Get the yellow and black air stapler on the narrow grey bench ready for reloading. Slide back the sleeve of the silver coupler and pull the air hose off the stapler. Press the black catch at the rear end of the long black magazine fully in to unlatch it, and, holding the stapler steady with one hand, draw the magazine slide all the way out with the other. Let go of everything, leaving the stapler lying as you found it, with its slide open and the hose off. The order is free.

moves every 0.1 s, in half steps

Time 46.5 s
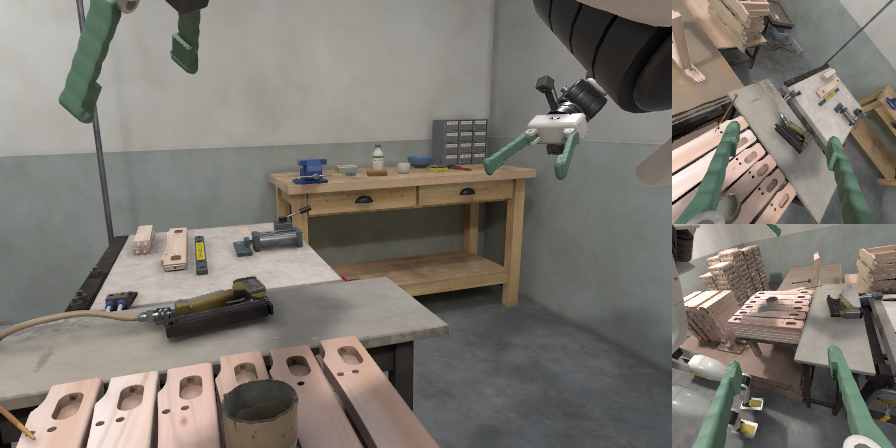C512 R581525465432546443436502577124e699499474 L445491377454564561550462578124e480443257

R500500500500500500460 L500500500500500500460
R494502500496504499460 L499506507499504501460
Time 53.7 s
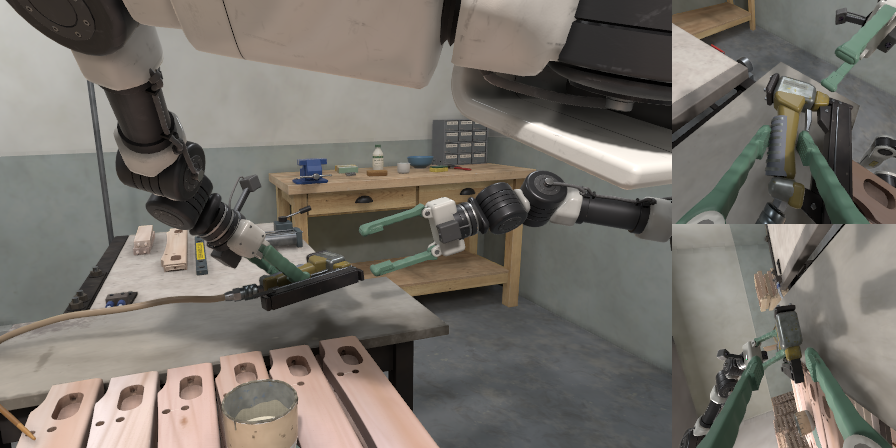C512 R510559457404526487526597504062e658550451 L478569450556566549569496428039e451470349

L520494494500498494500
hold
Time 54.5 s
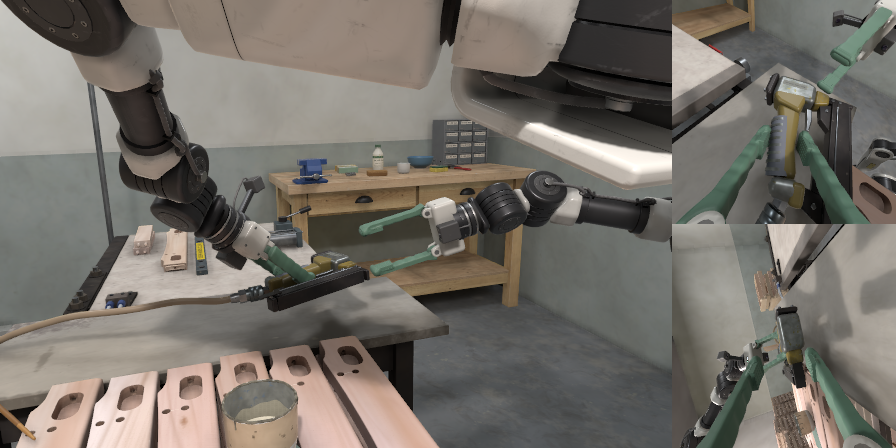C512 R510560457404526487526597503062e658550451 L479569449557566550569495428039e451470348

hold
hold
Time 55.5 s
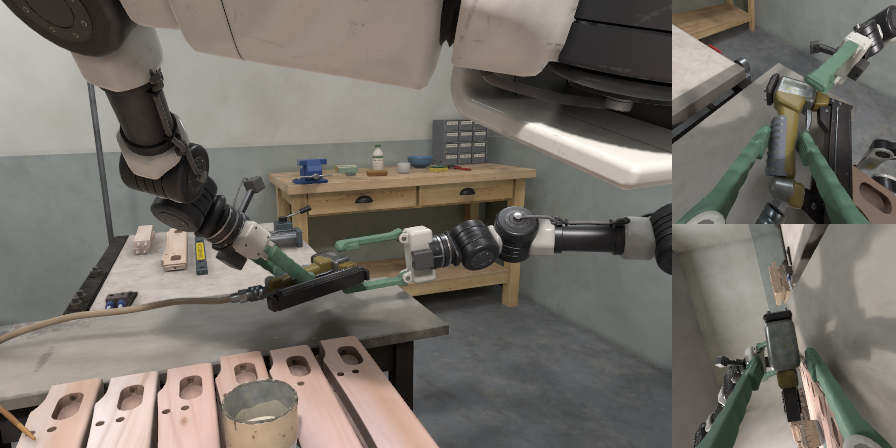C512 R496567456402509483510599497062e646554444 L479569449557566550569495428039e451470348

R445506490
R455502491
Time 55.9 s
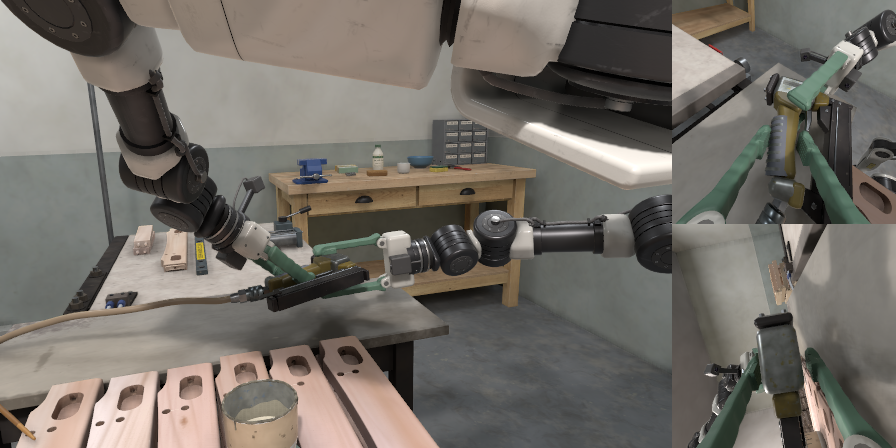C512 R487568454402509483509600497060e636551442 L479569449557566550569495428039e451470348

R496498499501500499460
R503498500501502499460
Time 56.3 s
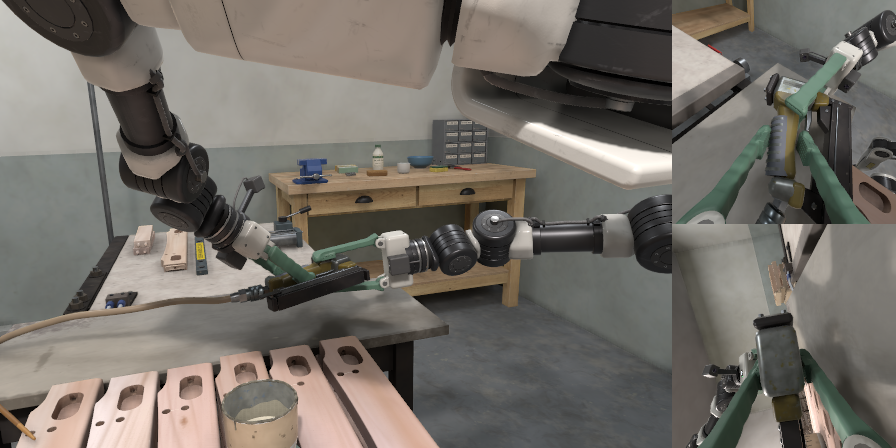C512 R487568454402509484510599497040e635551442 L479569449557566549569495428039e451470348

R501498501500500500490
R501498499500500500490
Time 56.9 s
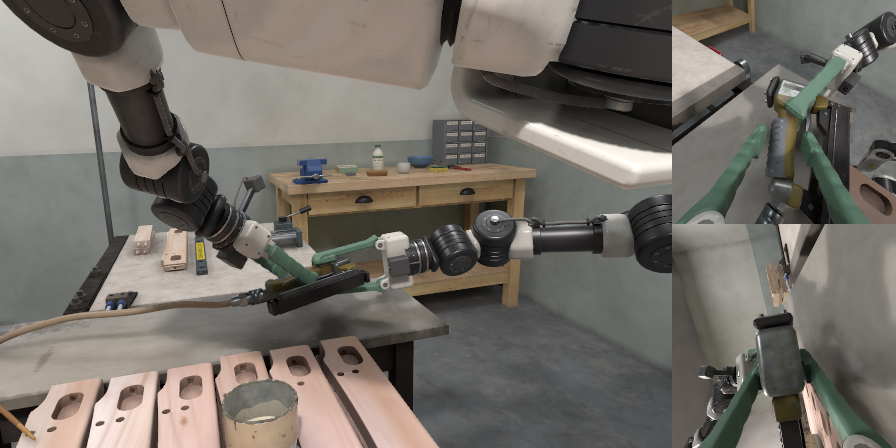C512 R487569454402511484512599498040e635550442 L479569450557565550569495428051e451470348

L501498496
L499488496497502503500
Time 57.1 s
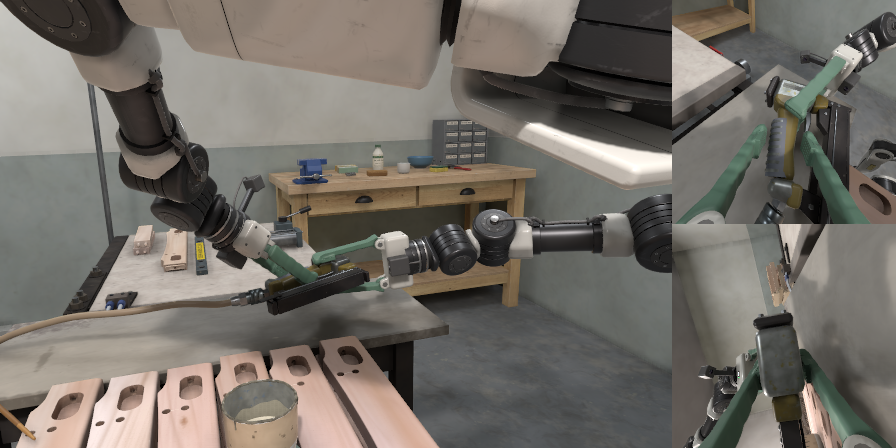C512 R487569454402511484511599498040e635550442 L479569449557565550569495428051e450470348

L497472497496506507500
R503492500 L493450499493510516500
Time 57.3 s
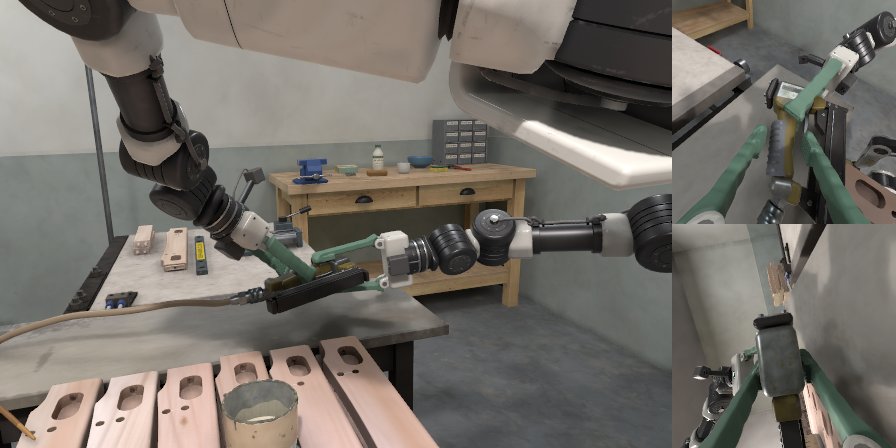C512 R487569454402511484511599498040e635550442 L478565449556568547568496426051e451467348

L489438494489514523489
L479456481479524535500
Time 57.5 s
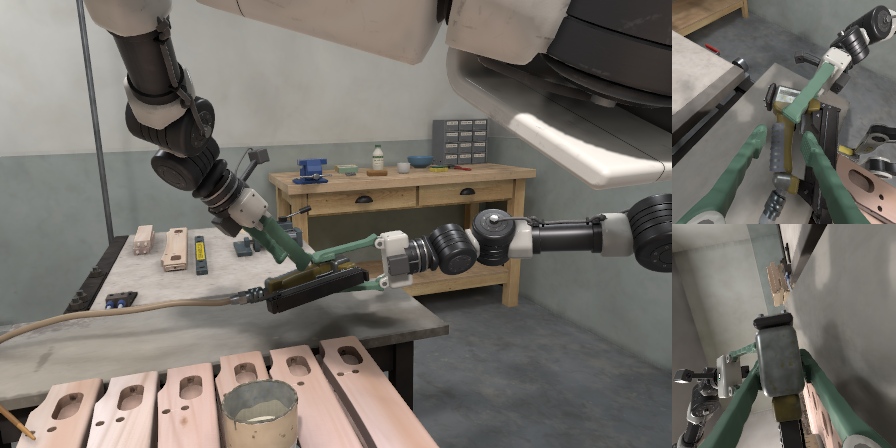C512 R487569454402511484511599498040e635550442 L477559448551576541563499423048e454459350

L465484467471530545500e553420560
L463500469474528542500e546446553
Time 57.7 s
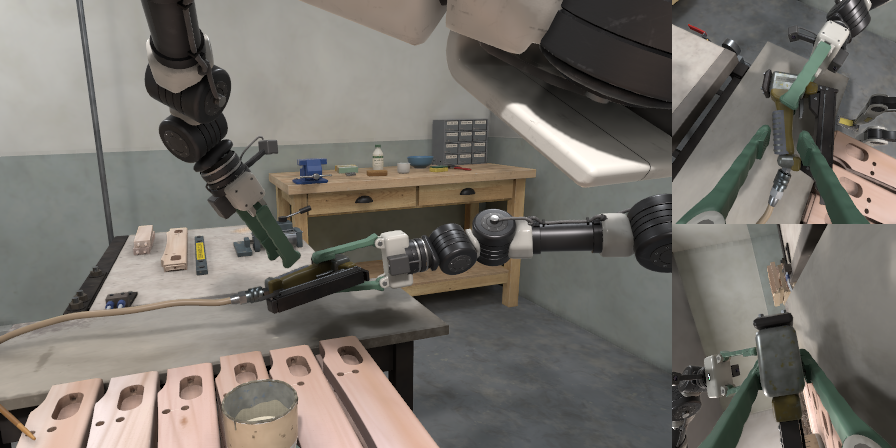C512 R487569454402511484511599498040e635550442 L473558445541587527554500416040e459450356

L469508471479524535500e538468547
L469512474481522532500e527490541
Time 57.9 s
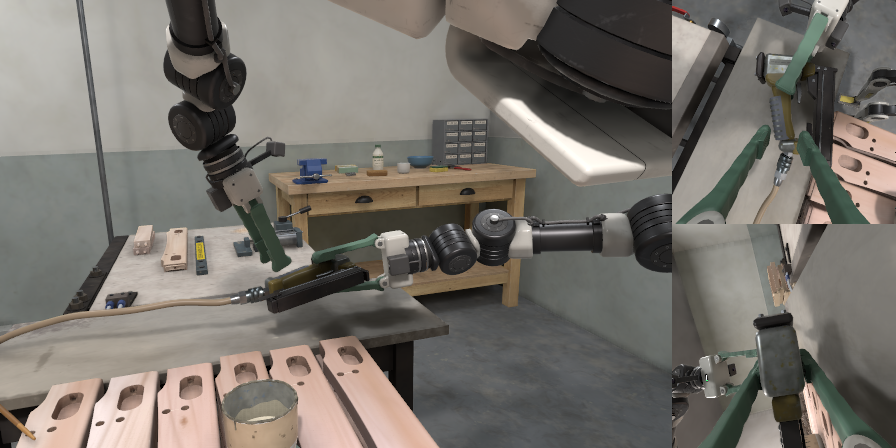C512 R487569454402511484511599498040e635550442 L469559442532593518547500412040e463446361

L472510474481520532500e512512533
L473512473480520531500e504530530
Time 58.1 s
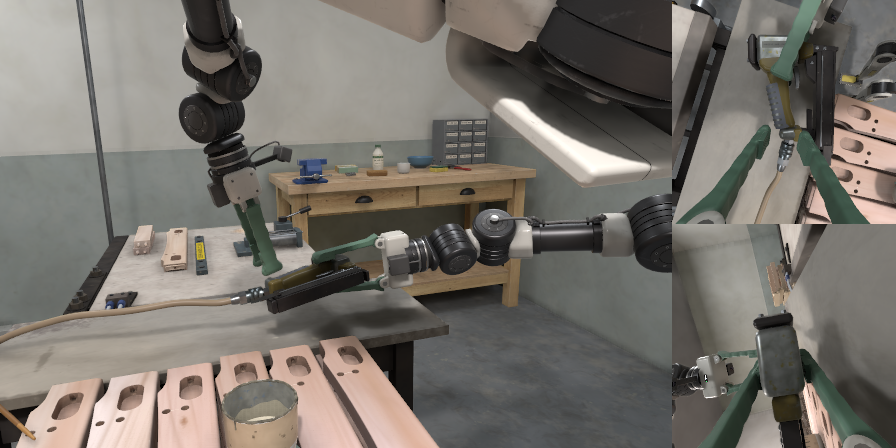C512 R487569454402511484511599498040e635550442 L466560439522597509540500409040e464447364

L472510474480520531500e500544531
L476510476481520530500e500548531
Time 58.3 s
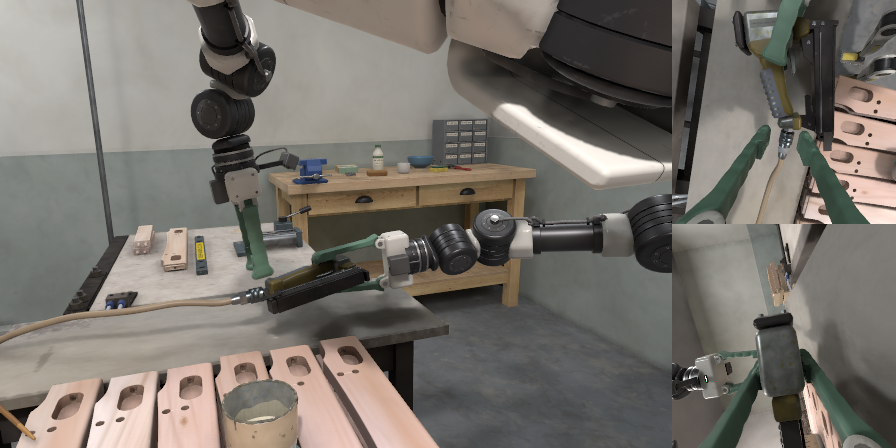C512 R487569454402511484511599498040e635550442 L463561437512599502534497406040e464452367

L482508479484516524500e501542527
L487506484489510517500e498532516
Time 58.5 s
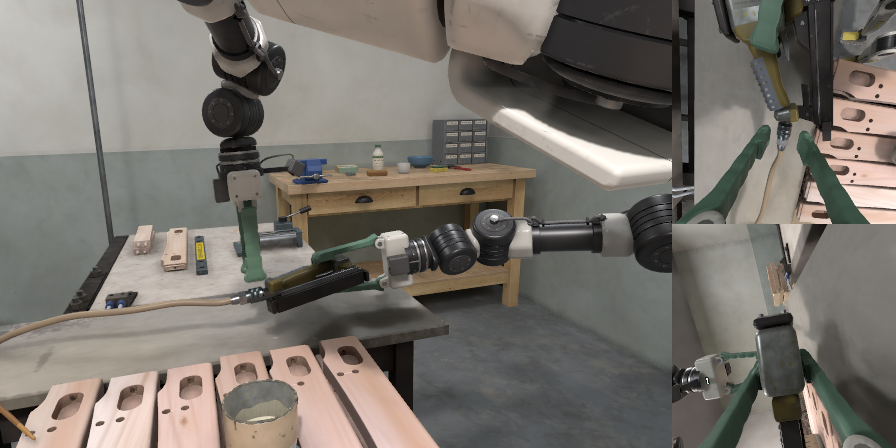C512 R487569454402511484511599498040e635550442 L461562435504600496529495404040e464456369

L494502491494506508500e500516508
Le501504504
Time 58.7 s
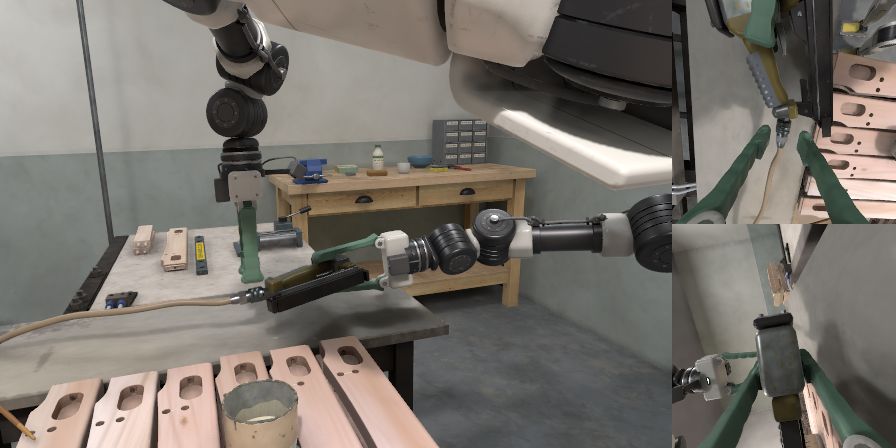C512 R487568454402511484511599498040e635550442 L460562434502600495527494404040e464458370

hold
hold
hold
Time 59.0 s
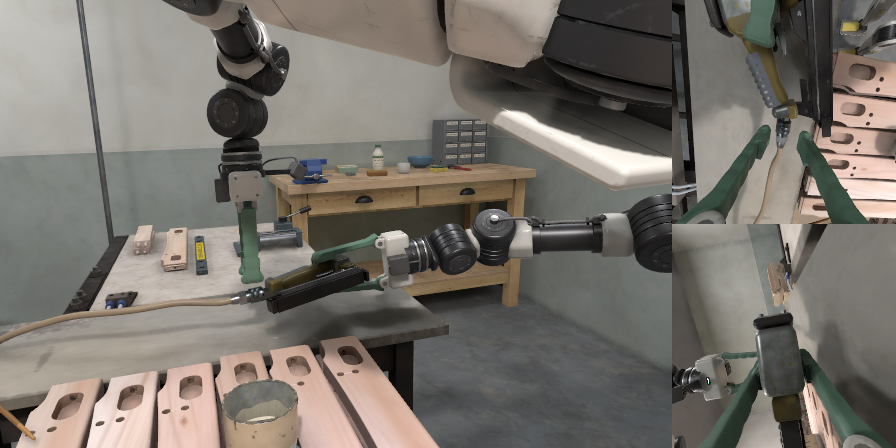C512 R487569454402511484511599498040e635550442 L461562434502600495527494404040e464459370

hold
L501498499
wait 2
L504508499501500501500
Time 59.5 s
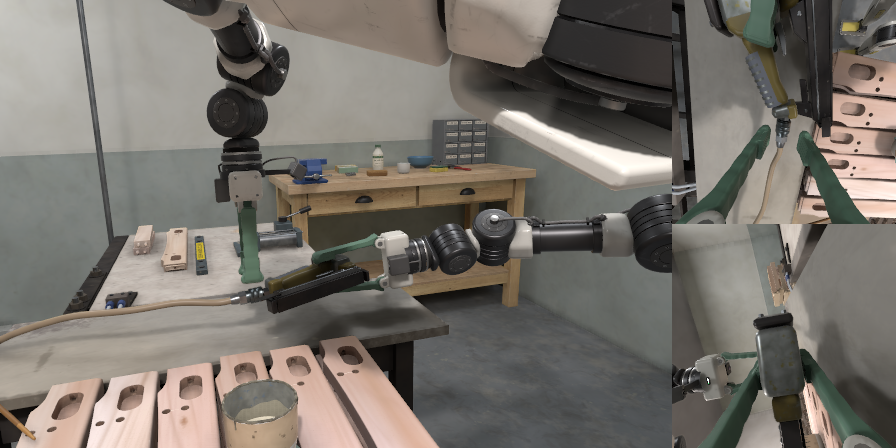C512 R487569454402511484511599498040e635550442 L461562434502600495527494404040e464459370

L504520499
L503530500501502499500
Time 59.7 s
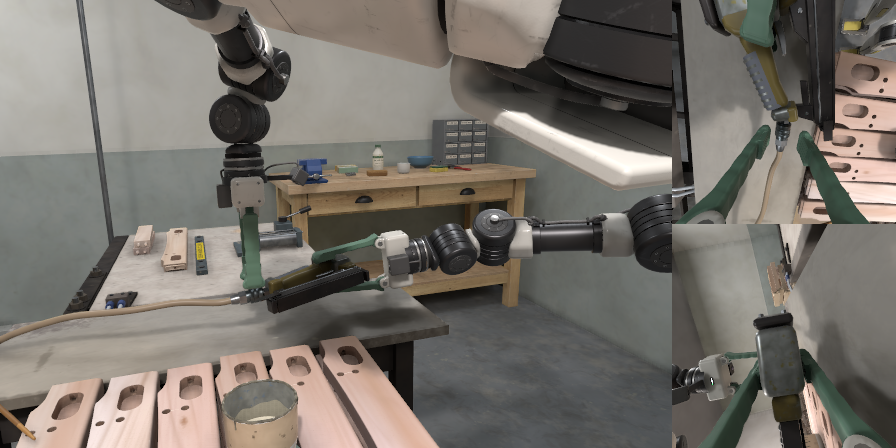C512 R487569454402511484511599498040e635550442 L461565434502600495527495404040e463460370

L503534500
L504532499
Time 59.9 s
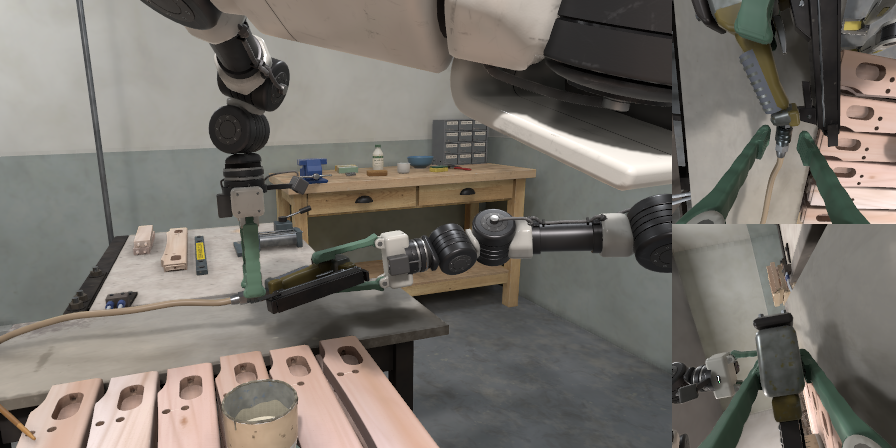C512 R487569454402511484511599498040e635550442 L461569434502600495527495404040e463462371

L503524497
L501510499501500501500
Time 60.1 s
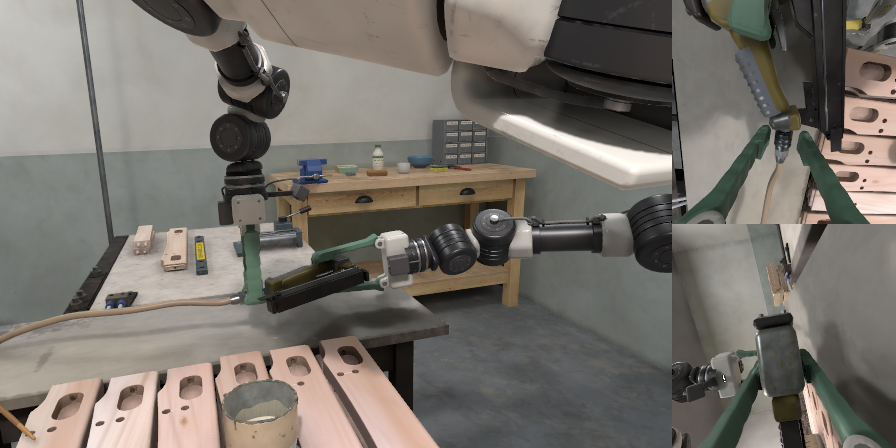C512 R487569454402511484511599498040e635550442 L461571434502600495527495404040e463463371

L501502499
hold
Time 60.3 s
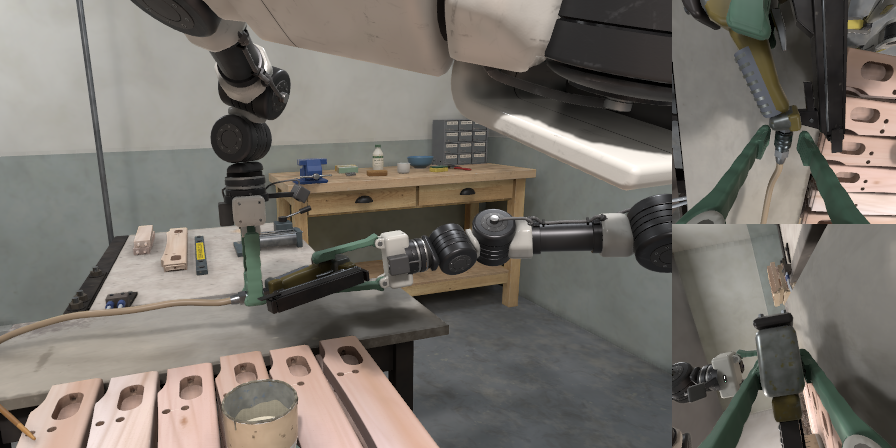C512 R487569454402511484511599498040e635550442 L461572434502600496527495404040e463463371

L501498499500500500460
hold
hold
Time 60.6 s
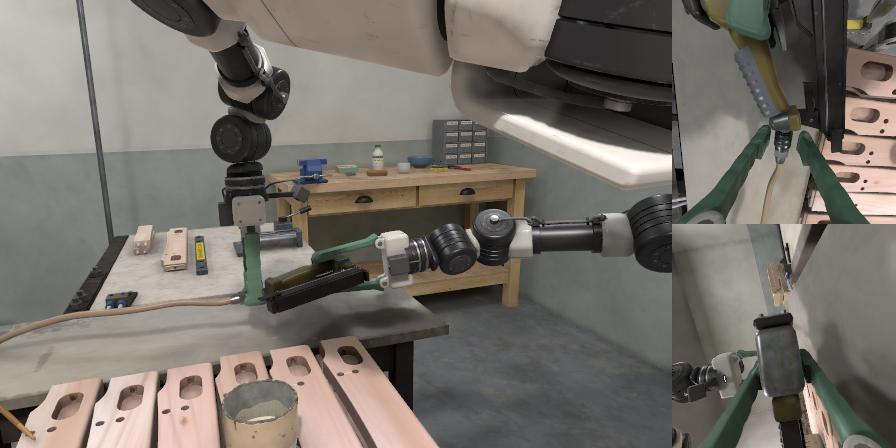C512 R487569454402511484511599498040e635550442 L461572434502600496527495404036e463463371

hold
hold
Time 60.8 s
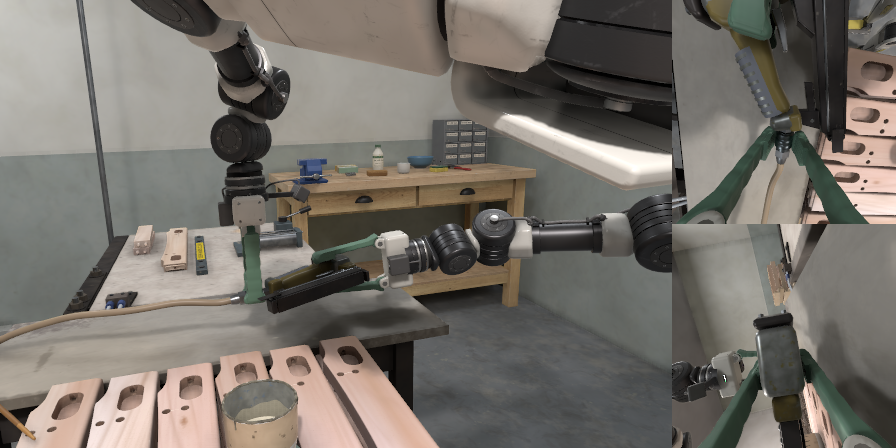C512 R487568454402511484511599498040e635550442 L461572434502600496527495404025e463463371

hold
L503500500
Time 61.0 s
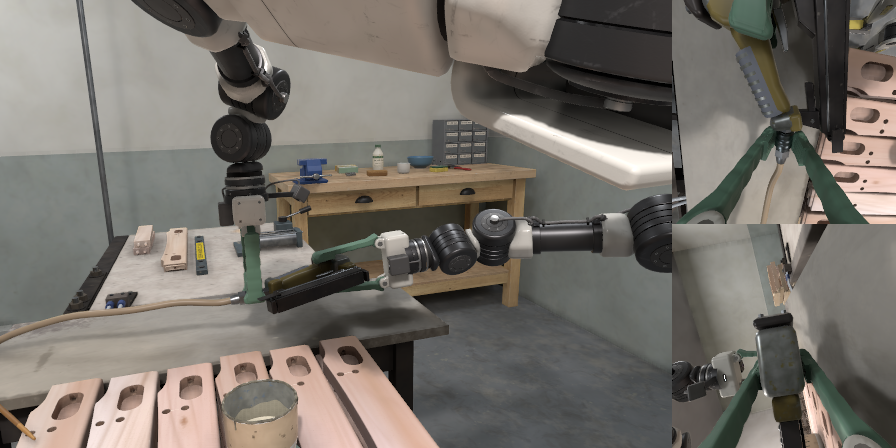C512 R487568454402511484511599498040e635550442 L461572434502600495527495404024e463463371

hold
L500498497
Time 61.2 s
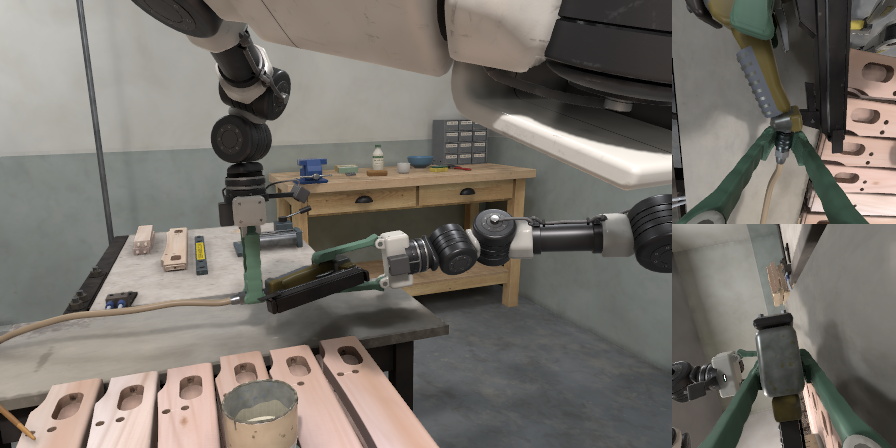C512 R487569454402511484511599498040e635550442 L461572434502600495528495404024e463463371

L492498489
L480500480
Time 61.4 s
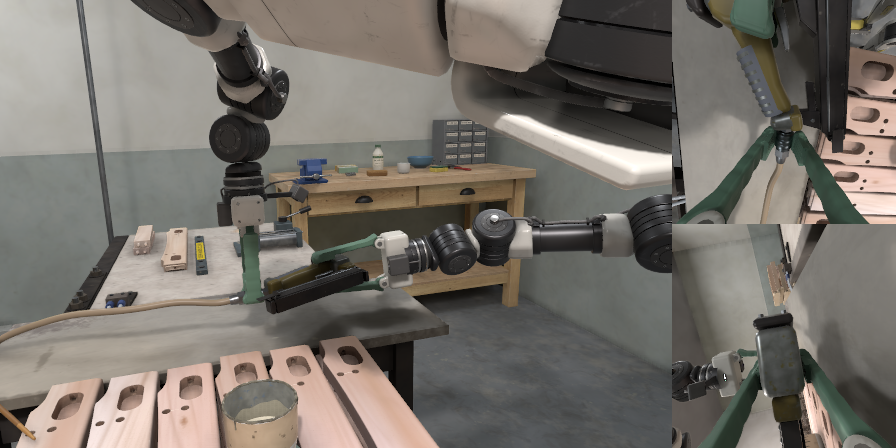C512 R486568453402511484511599498040e635550442 L460572434502600495528495404024e463463371

L470502473e482504473
L465504470e480506472
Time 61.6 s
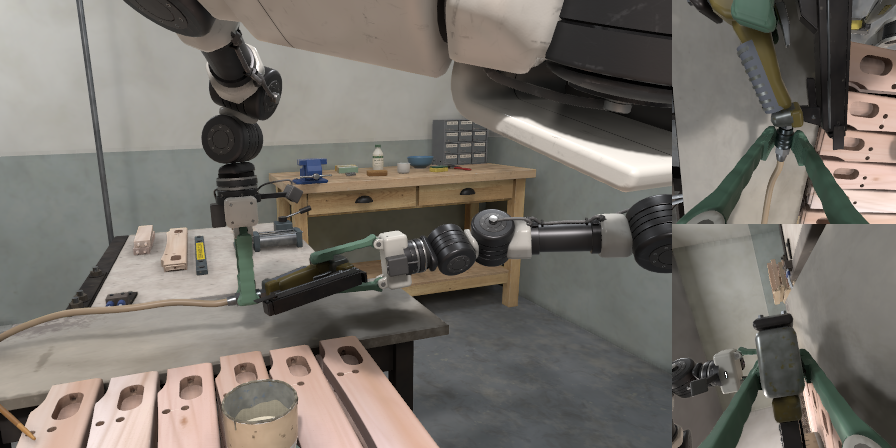C512 R486568452402510483511599499040e634550442 L458572432503600495527494404023e462463369

L459504467e479502467
L473500479e483502474
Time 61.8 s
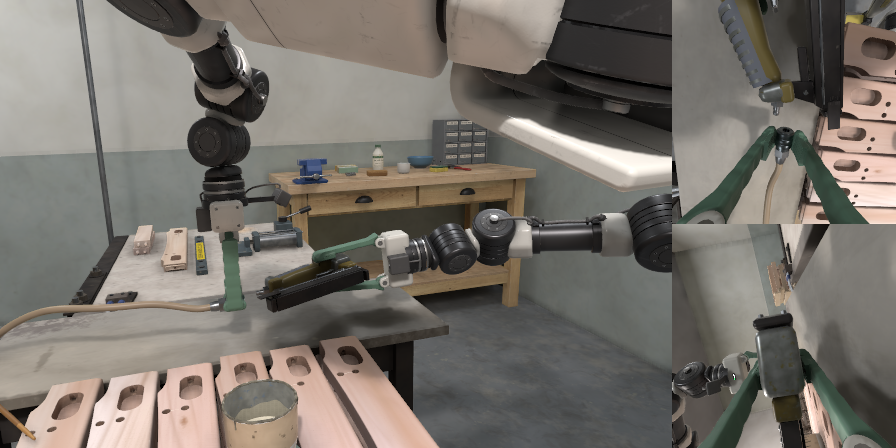C512 R487568454402510484511599498040e635550442 L454573428502600496527495404023e460464366

L486500486e492504489
Le497498497
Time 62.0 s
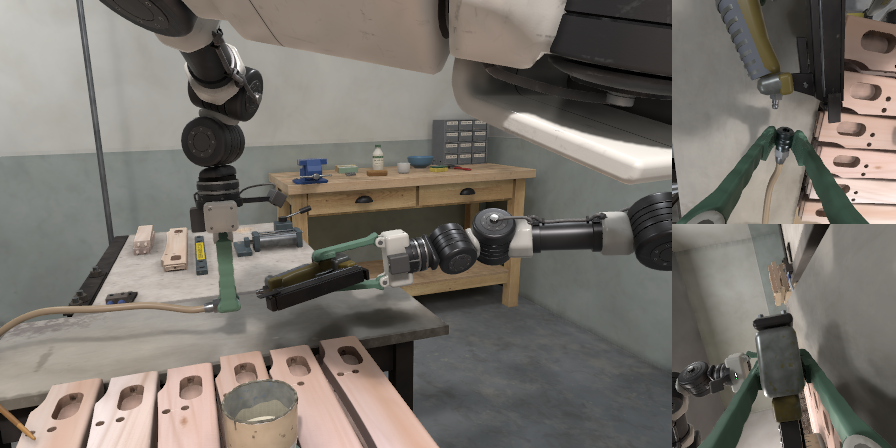C512 R487568454402510484511599498040e635549442 L452573427502600496527495404023e459464364

Re501506501
hold
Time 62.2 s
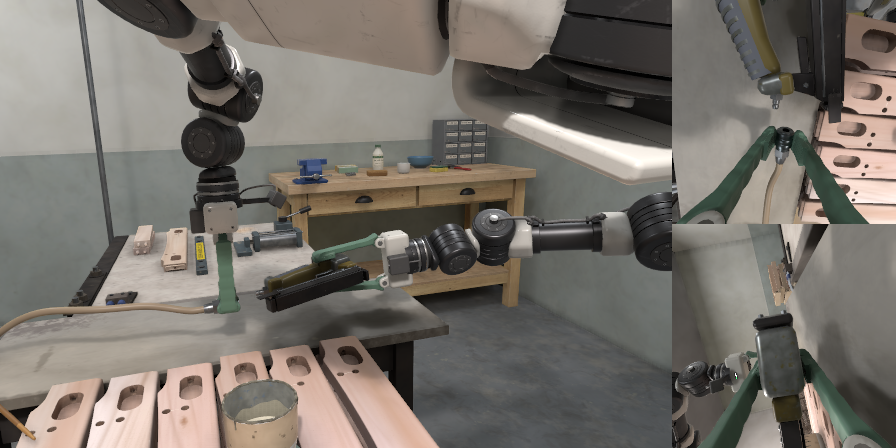C512 R487569454402510484511599498040e635550442 L452573427502600496527495404023e458465364

hold
hold
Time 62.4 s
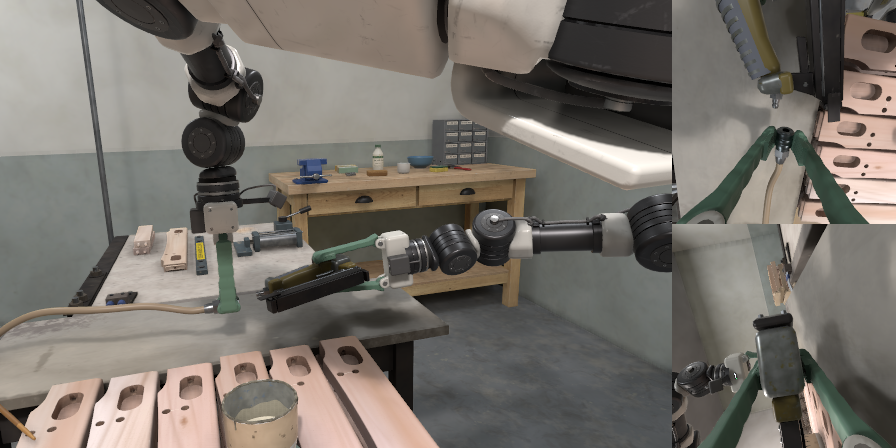C512 R487568454402510484511599498040e635550442 L452572427502600496527495404023e458465364

hold
hold
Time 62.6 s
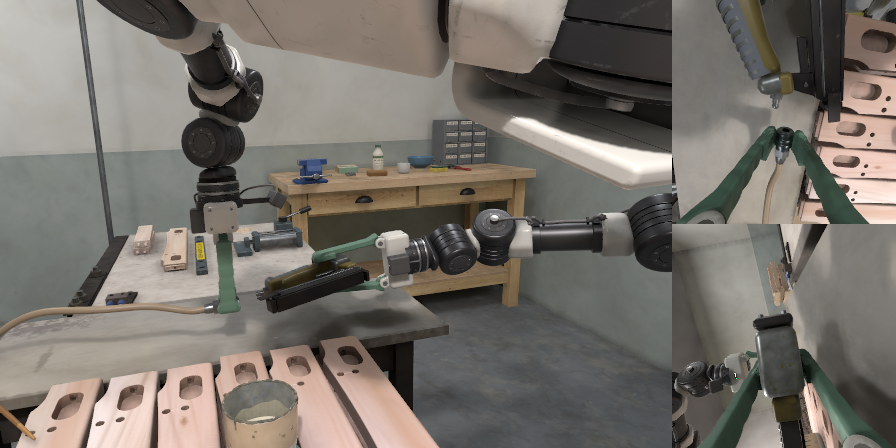C512 R487568454402510484511599498040e635550442 L452573427502600496527495404023e458465364

hold
hold
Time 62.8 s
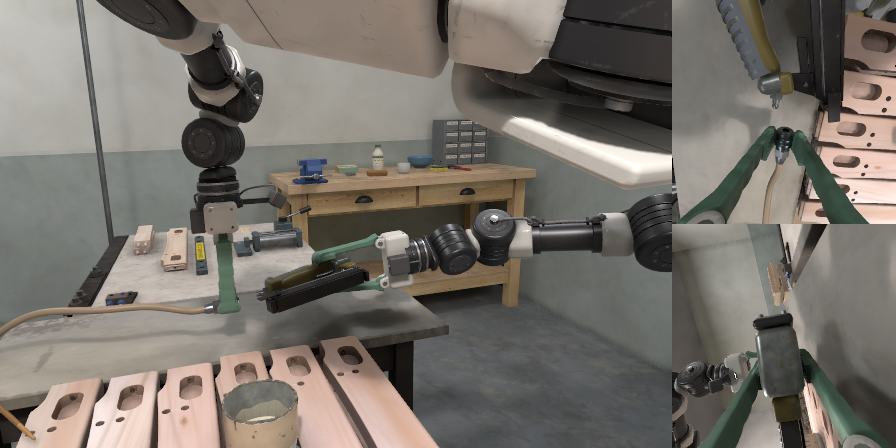C512 R487568454402510484511599498040e635550442 L452573427502600496527495404023e458465364

hold
hold
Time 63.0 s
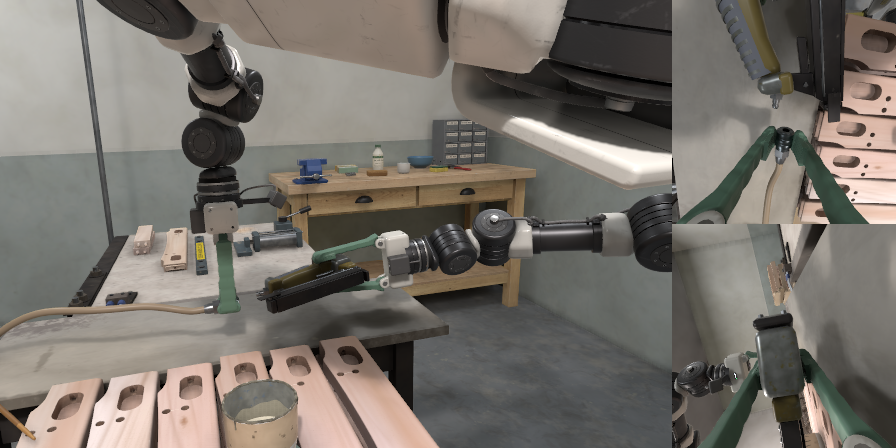C512 R487568454402510484511599498040e635550442 L452573427502600496527495404023e458465364

hold
L483500506503500503500
